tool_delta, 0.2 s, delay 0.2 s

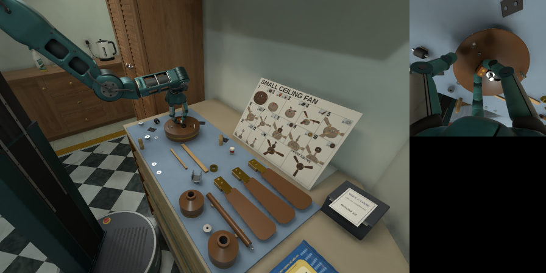R -143 479 837, 0 100 7, 55 6 -83, 45, tips 0 -52 153, 17 10 158, -17 10 158. Base. Camera 566, -1 58 81, 100 2 0

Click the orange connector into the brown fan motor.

R500500499500501500508t500500500i507503499m493504499 B500500500
